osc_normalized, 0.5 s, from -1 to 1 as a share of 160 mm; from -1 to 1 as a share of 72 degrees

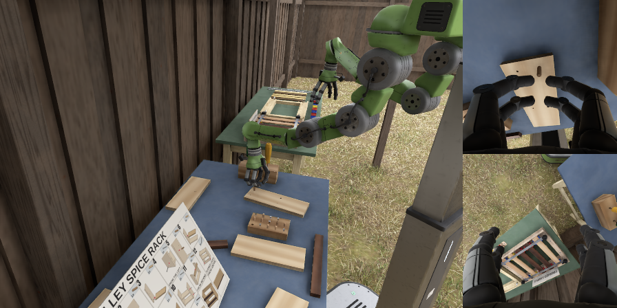R 601 -241 364, 6 1 -100, -3 100 1, 126, tips 18 -74 147, 18 74 147, -18 74 147, -18 -74 147. L 517 242 52, -20 -5 -98, 24 -97 0, 15, tips 18 15 131, 18 -16 131, -18 -15 131, -18 15 131. Base. Camera -386 1067 790, 72 -54 -43, -58 -81 3

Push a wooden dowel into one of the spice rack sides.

[0.000, 0.000, 0.000, 0.000, 0.000, 0.000, -1.00, 0.000, 0.000, 0.000, 0.000, 0.000, 0.000, 0.000, 0.000, 0.000, 0.000, 0.000, 0.000, -0.002, -0.001, -0.032, 0.000, 0.000, 0.000, 1.00, 0.000, -0.039, 0.000, 0.000, 0.046, 0.001, 0.000, 0.046, 0.000, 0.000, -0.046, 0.000, 0.000, 0.000, 0.000]
